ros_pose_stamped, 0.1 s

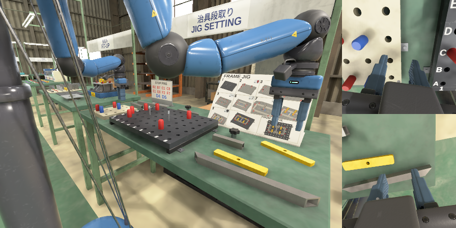R 397 -500 162, 0 0 -100, 0 -100 0, 42. L 399 357 115, 0 0 -100, -20 -98 0, 40. Base. Camera -103 -557 306, 69 66 -29, 69 -72 0
right_pose: {position: {x: 0.3967, y: -0.5001, z: 0.1617}, orientation: {x: -1.000, y: 0.000, z: 0.001, w: 0.000}}
right_gripper: {position: 0.0423}
left_pose: {position: {x: 0.3990, y: 0.3572, z: 0.1145}, orientation: {x: 0.995, y: -0.102, z: -0.001, w: 0.002}}
left_gripper: {position: 0.0401}
base: {forward: 0.0000, left: 0.0000, turn_left: 0.000}

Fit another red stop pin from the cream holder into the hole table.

right_pose: {position: {x: 0.3969, y: -0.5000, z: 0.1617}, orientation: {x: -1.000, y: 0.000, z: 0.000, w: 0.000}}
right_gripper: {position: 0.0428}
left_pose: {position: {x: 0.4079, y: 0.4187, z: 0.1123}, orientation: {x: 0.995, y: -0.103, z: -0.002, w: -0.003}}
base: {forward: -0.0001, left: 0.0000, turn_left: 0.000}
